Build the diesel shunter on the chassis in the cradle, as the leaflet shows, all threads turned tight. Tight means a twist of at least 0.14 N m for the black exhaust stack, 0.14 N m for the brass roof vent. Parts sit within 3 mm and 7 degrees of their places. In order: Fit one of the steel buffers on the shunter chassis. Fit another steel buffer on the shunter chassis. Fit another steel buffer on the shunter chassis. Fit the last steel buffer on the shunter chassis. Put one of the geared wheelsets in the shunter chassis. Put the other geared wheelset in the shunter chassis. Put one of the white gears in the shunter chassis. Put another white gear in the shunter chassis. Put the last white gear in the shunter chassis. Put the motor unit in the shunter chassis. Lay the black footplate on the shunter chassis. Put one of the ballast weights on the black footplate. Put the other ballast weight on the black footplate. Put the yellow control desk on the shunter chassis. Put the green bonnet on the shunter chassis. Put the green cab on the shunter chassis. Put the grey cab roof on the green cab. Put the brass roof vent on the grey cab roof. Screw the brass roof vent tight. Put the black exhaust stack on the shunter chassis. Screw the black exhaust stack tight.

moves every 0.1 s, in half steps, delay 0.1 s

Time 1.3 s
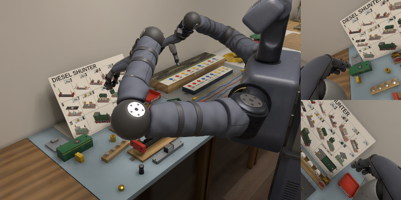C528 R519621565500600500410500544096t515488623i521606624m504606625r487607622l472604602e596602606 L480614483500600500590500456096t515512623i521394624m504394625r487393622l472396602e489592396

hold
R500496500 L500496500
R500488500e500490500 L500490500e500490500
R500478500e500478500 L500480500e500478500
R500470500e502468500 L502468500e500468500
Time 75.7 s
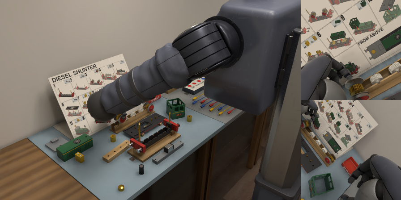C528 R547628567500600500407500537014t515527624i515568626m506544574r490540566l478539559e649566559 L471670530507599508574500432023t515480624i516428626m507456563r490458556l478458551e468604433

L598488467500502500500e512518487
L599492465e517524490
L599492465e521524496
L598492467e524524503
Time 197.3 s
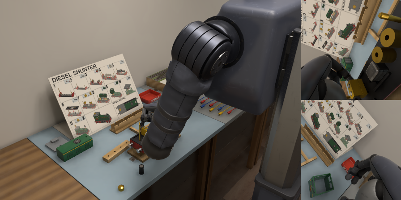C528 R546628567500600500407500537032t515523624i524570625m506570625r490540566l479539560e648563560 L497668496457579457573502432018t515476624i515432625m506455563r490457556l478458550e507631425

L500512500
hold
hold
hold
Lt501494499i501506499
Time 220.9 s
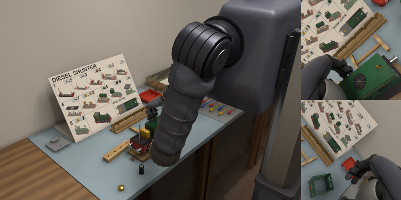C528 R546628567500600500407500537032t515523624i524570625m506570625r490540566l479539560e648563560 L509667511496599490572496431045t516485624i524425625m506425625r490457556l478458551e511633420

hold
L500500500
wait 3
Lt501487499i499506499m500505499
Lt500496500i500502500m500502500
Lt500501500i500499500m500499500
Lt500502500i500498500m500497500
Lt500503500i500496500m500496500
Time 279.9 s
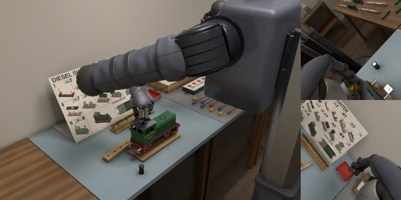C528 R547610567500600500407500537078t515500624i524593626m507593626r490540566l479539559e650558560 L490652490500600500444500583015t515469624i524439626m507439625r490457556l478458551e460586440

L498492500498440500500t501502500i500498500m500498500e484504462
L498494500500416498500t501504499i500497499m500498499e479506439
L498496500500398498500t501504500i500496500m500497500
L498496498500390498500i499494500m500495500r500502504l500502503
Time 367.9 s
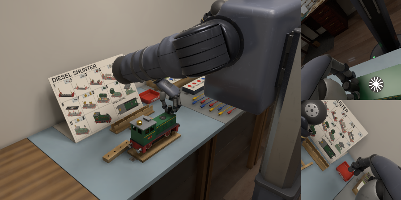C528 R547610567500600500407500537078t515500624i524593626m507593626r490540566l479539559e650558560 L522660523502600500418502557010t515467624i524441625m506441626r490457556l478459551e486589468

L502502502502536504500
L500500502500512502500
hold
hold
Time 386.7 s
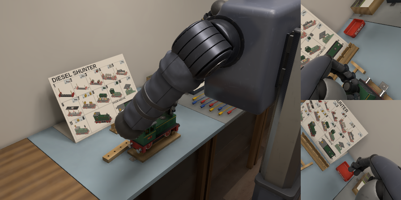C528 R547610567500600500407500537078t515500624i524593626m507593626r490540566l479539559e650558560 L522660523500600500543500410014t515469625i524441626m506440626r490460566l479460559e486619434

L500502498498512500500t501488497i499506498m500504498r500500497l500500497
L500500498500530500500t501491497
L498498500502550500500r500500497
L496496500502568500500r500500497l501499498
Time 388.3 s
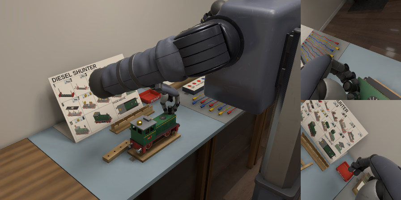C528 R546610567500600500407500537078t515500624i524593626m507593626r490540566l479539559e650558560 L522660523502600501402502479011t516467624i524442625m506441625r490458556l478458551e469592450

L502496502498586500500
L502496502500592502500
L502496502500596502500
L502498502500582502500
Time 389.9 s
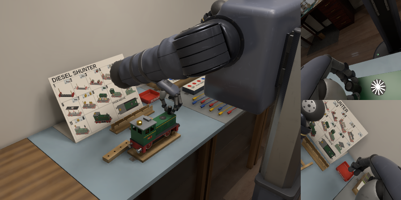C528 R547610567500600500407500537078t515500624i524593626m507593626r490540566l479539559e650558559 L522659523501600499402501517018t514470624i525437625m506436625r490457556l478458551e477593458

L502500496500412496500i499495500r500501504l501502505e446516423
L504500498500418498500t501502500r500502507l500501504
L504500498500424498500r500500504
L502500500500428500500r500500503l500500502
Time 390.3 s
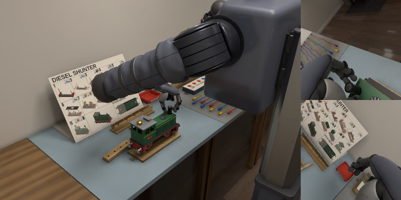C528 R547610567500600500407500537078t515500624i524593626m507593626r490540566l479539559e650558560 L522659523502600501410502456026t515474624i524432625m506433625r490459562l478460556e468595444

L498502500500432502500t500497500i500504500m501504500r500501504l501501504
L498504500500442500500t500496500i500505500
L498506500498456500500i500505500m500504500
L498506500498470502500t500497500i500506500m500505500
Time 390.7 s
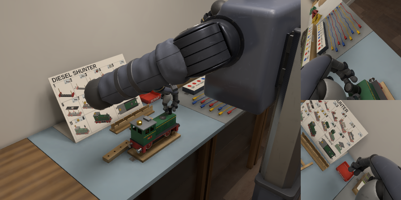C528 R547610567500600500407500537078t515500624i524593626m507593626r490540566l479539559e650558560 L522660523501600501437501422019t515470624i524437626m507437625r490460566l479461559e466597438

L498506500498482502500t500497501i500505500
L500504498498492502500i500506499m500505500
Lt500502500i500501499m500505500
L498502500500504500500t500497499i499503499m500501499
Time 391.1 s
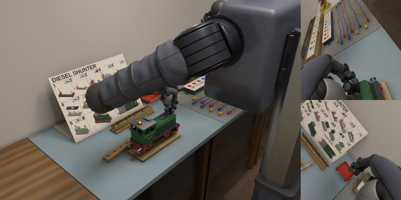C528 R547610567500600500407500537078t515500624i524593626m507593626r490540566l479539559e650558560 L522660523500600500444500417014t515470625i524441625m506441626r490460566l479461559e466599437

L498502500500508500500t501491497i499504499m500502498r500500498l500500499
L498500498500516500500t501487496i499507498m499504497r500500497l501500497
L500498500502528500500t501487497i499508498m499506498
L502496502502544498500r500500497l501499497
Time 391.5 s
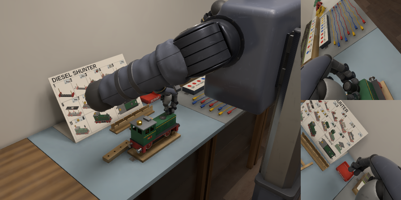C528 R547610567500600500407500537078t515500624i524593626m507593626r490540566l479539559e650558560 L522661523500600500434500425011t515467624i524441625m506442625r490460564l479461557e466597439

L502496502502556498500r500500497
L502496500502560498500t500488496m500504498l500500498
L502496500500564498500i498507497r500500497l500500498
L502496500500568498500
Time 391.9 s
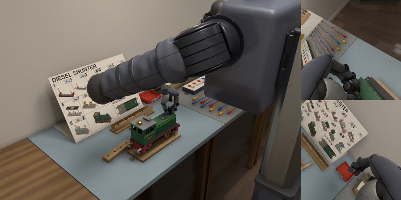C528 R546610567500600500407500537078t515500624i524593626m507593626r490540566l479539559e650558560 L522660523502600500408502461011t516468624i524442626m506442625r490460560l479460554e468594446

L502496500500570500500r500499497l500499498
L502496500500576500500
L502496502500582500500e550480570
L500496502502586500500r500499498l500499498
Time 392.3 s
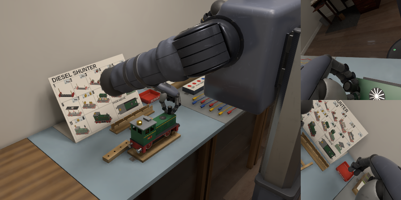C528 R546610567500600500407500537078t515500624i524593626m507593626r490540566l479539559e650558560 L522660523502600499402503517011t516468624i524442625m506442625r490459558l478459553e477593459

L500496502502586502500
L500498502502574504500
L500500502502556504500t499489496r500498499
L500500500502530504500
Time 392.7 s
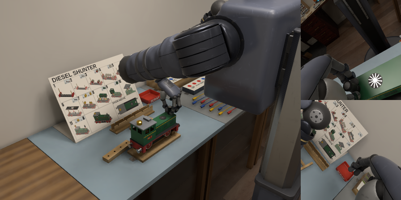C528 R547610567500600500407500537078t515500624i524593626m507593626r490540566l479539559e650558560 L522660523501600500425501566011t516467624i524441625m506442625r490458556l478458551e489589470

L500500500500510502500
L498500502500502502500
Lt498489497i498508497
Lt498492498i499506498m500503499
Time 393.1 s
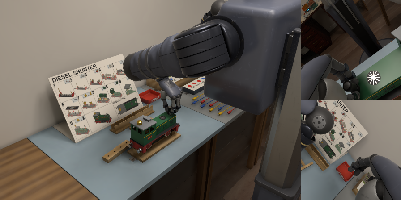C528 R546610567500600500407500537078t515500624i524593626m507593626r490540566l479539559e650558560 L522660523501600499428501569011t515467624i524441625m506442625r490457556l478458551e491589472

L500500500500494500500t500498499i500502499m500501499
L500500502500488500500t501501500i500499500m500499500
L498496502500472500500t501502500i500498500m500498500e474498483
L498492500500454500500t500503500i499497500m500497500
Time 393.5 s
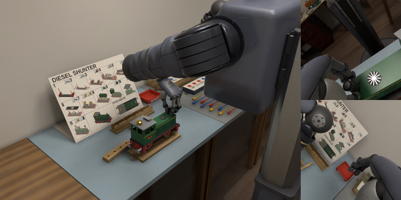C528 R547610567500600500407500537078t515500624i524593626m507593626r490540566l479539559e650558560 L522660523501600499421501561014t516469624i525439626m506440625r490457556l478458551e488589470

L500492498500436500500t500504500i499497500m500496500
L500496498500422500500i499494499m500494500r500502504l500501504
L498500498500418498500t499503500i500495500m500495500l500501503e439516433
L500500498500422498500r500502507l501502505
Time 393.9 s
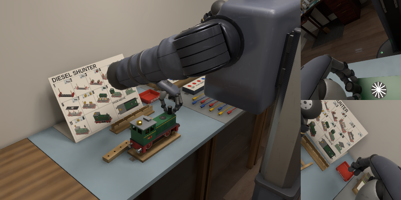C528 R547610567500600500407500537078t515500624i524593626m507593626r490540566l479539559e650558560 L522659523501600500401501510024t516472624i524433625m506434625r490459559l478459553e476592457

L502500496500426498500l500500503
L500500498500432500500t500496500i500504500m501504500r500501506l501501505
L498504500500446500500t500496501i500505500e472498463
L500506500500460500500i500506500
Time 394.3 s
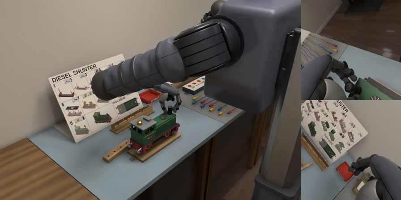C528 R547610567500600500407500537078t515500624i524593626m507593626r490540566l479539559e650558559 L522659523501600500408501461020t515471624i524435626m507436625r490460566l479461559e468593446

L500506500500472502500t500497500i500505500m500504500
L498506500500484502500t500500499i500506500m500504500
Lt500500499i500506500m500504501
L500502498t500501500i500501500m500505500
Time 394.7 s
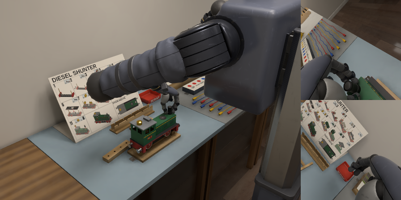C528 R547610567500600500407500537078t515500624i524593626m507593626r490540566l479539559e650558560 L522660523500600500414501449015t515470624i524440626m507440625r490460566l479461559e466593444

L500502498498504502500t500495499i499503499m500501499
L498502498500508500500t501487497i498506497m499504497r500499498l500500498
L498500498500520498500t502479493i498510496m499507495r500500497
L500498500500534498500t502483495m499507497l501500497
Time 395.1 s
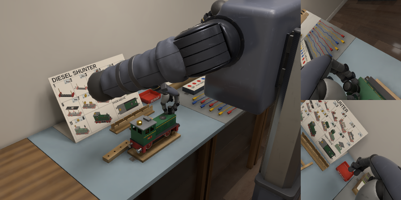C528 R547610567500600500407500537078t515500624i524593626m507593626r490540566l479539559e650558560 L522661523501600500410501456012t515468624i524441626m506441625r490460564l479461558e467593445

L502496500500554498500t501488496i499509497m500506498r500500497
L502496500500568498500m500505498r500500497l501499498
L502498500500566500500t502486496i498509497m500506497l500500498
L500498500502558502500t502484495i498510497m500507497r500500497l500500498
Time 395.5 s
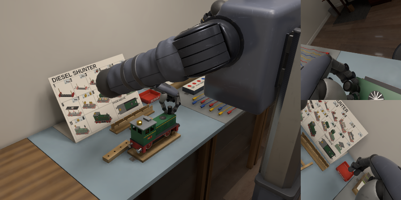C528 R546610567500600500407500537078t515500624i524593626m507593626r490540566l479539559e650558560 L522660523502600499400502499012t515468624i524441625m506441625r491460561l479460555e474593454

L500498500502550502500t502482494i498511496m500507497l500500498e529484544
L498498500500544500500t502481494m500507497r499500497l500499498
L498498500500542500500t502480493i497513495m499509496l500499498
L498498500500542502500t501483495i497511496m499507497r500499498
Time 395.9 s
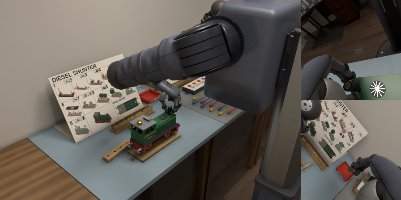C528 R547610567500600500407500537078t515500624i524593626m507593626r490540566l479539559e650558560 L522660523501600500406501535011t515467624i525441626m506442625r490460558l479460552e481591463

L498500500500542502500t501487496i497510497m500506498l500499499
L498500500500540500500l500499499
L498500500500534500500t501485495i498512496m500507497r499499499
L498500500500526502500t501483494i498513495m499508496
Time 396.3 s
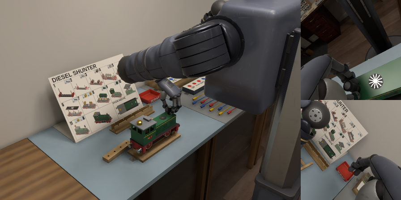C528 R547610567500600500407500537078t515500624i524593626m507593626r490540566l479539559e650558560 L522660523501600500421501561011t515467624i524440626m507441625r490459557l478459551e488589469

L498500500500514502500t501487496i498511496m499506497r499499499
Lt501486496i498512496m500507497r500498499
L498500500t501484495
Lt502482494i498513495m500508496
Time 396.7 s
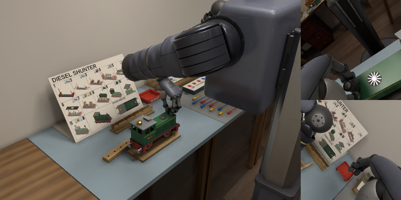C528 R547610567500600500407500537078t515500624i524593626m507593626r490540566l479539559e650558560 L522660523500600499425501566011t515467624i524441626m507442625r490457556l478459551e489589471

Lt501485495i498510496m499507497
L498502500500494500500t500495499i499503499m500502499
L498500500500486500500t500501500i500499500m500499500r500501500
L498498500500468500500t500503500i500498500m500498500e470500478
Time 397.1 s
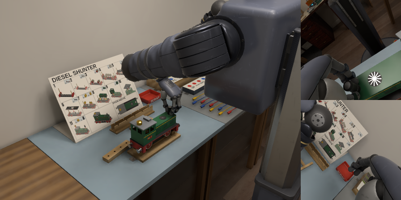C528 R547610567500600500407500537078t515500624i524593626m507593626r490540566l479539559e650558560 L522660523500600499422501562013t515468624i524439626m507440625r490457556l478459551e488589470

L498496500500450498500t500504500i500497500m500497500
L498496498500430498500t500504500i499496500m500496500
L500496498500416498500t500504500i499492499m500493499r500501504l500500503
L502498498500414498500i500495499m500495500l500501503e440514429
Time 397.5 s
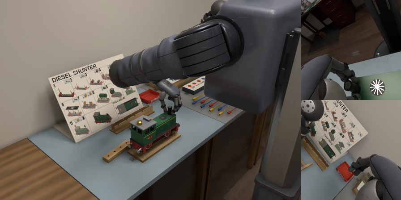C528 R546610567500600500407500537078t515500624i524593626m507593626r490540566l479539559e650558560 L522660523501600499401501517023t515473624i524435626m506435625r490458557l478459552e477592459

L502500498500420498500t500495500i500506499m500505500r500501509l501502508
L502502498500436500500i500504500m500504500r500501507
L500504498500452500500i500504500m500505500
L500504500500468502500t500498500i500504500m500505500
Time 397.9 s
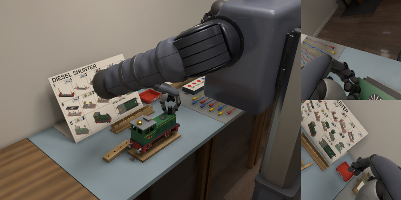C528 R547610567500600500407500537078t515500624i524593626m507593626r490540566l479539559e650558560 L522660523501600500406501467017t514469624i524437625m506438625r490460566l479461559e469594447

L500502500500482502500t501501500
Li500505500m500499500
L498502500t501499500i499500500m500501500
L498502500500502500500t501490498i499503499m499505498r500500499l500500499
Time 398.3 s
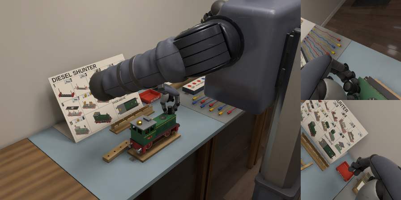C528 R547610567500600500407500537078t515500624i524593626m507593626r490540566l479539559e650558559 L522660523500600500408500460015t515470624i524440626m507439626r490460566l479461560e468594446

L500500500500508500500t501484496i499506498m499509497r500500497l500500497e501494508
L500498500500520500500t501487496m500507497
L500498500500534498500t501486496i499507498m500507497r500500497
L502498500500550498500i498507497r500500497l501499498
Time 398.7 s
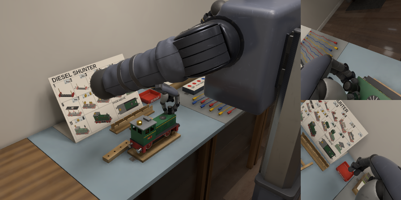C528 R546610567500600500407500537078t515500624i524593626m507593626r490540566l479539559e650558560 L522660523501600500404501474011t516467624i524440625m506441625r490460563l479461557e469593449

L502498500500560500500l501499498
L500498500500556500500r500500497l501499498
L500498500500546500500i499507498r500500497l500500498
L500498500500540500500t500487495l500500498
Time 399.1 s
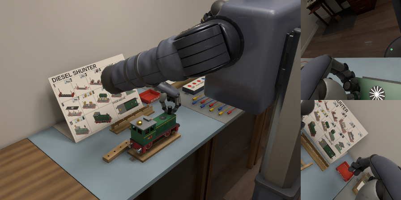C528 R547610567500600500407500537078t515500624i524593626m507593626r490540566l479539559e650558560 L522660523501600500401501514011t516467624i523440625m506442625r490460560l479460554e476592458

L500498500500538502500r500499497l500500498e526484535
L500498500500538502500l500499498
L500498500500538500500
L500500500500538500500
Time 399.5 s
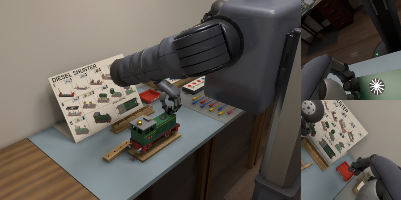C528 R547610567500600500407500537078t515500624i524593626m507593626r490540566l479539559e650558560 L522660523501600499409501542011t516467624i524440625m506441625r490459557l479459552e483590465

L500500500500538500500t499487496r499499499l500499499
L500500500500532502500
L500500500502524502500
Lr500498500
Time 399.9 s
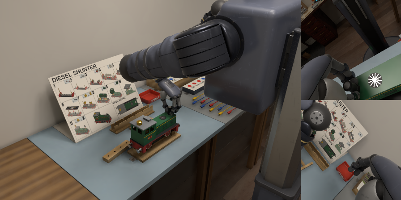C528 R547610567500600500407500537078t515500624i524593626m507593626r490540566l479539559e650558560 L522661523500600500422500563011t516467624i524440625m506441625r490458556l478458551e488589470

L498500500500504500500
hold
hold
L500500500500494500500t499490497i499506498m500505498
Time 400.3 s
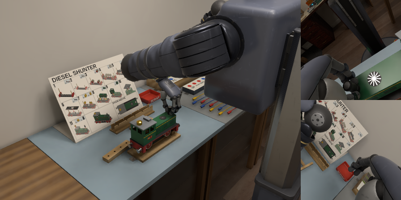C528 R547610567500600500407500537078t515500624i524593626m507593626r490540566l479539559e650558560 L522661523500600500424500564011t516467624i524440625m506441625r490457556l478458551e489589470

L498498500500486500500t500497499i500502499m500502499
L498496500500468500500t500501500i500499500m500499500e470500480
L500496500500450500500t500502500i500498500m500498500
L500494500500430498500t500503500i500497500m500497500
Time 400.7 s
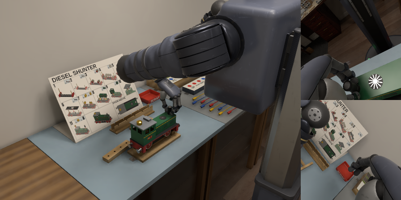C528 R547610567500600500407500537078t515500624i524593626m507593626r490540566l479539559e650558560 L522660523500600499411500545014t515468624i524438625m506439626r490457556l478458551e483589466

L500496498500416496500t501504500i500496500m500496500
L500498496500414498500t500504500i500495500m500494500r500502503l500502504e440514429
L502500498500420500500t500496501i500505500m500505500r500503510l501503509
L502502498500436500500t500495501i500505500m500506500
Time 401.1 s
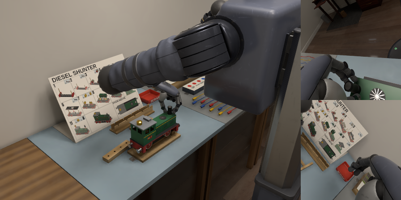C528 R546610567500600500407500537078t515500624i524593626m507593626r490540566l479539559e650558559 L522660523501600500401501484021t515471624i524435626m506435626r490459560l478460555e471592451

L500504498500452500500t500495500i499506500
L500504500500468500500t500499500i499506500m500506500
L500504500500482500500t500497499i500501500m500502499
L498504500t502489497i499504498m500505497r500500499l500500499e496494500
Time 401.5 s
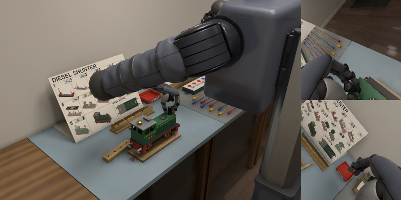C528 R547610567500600500407500537078t515500624i524593626m507593626r490540566l479539559e650558560 L522660523501600500409501458013t514470625i524441626m506442626r490460566l479461560e467593446

L496504500498500502500t503479494i499506497m500507496r500500497l500500497
L498504500498504502500t504476491i498510496m499510495l501500497
L500502500500508500500t503478492i498511496r500500497
L500502500500518498500m499511495r500500497l501499497
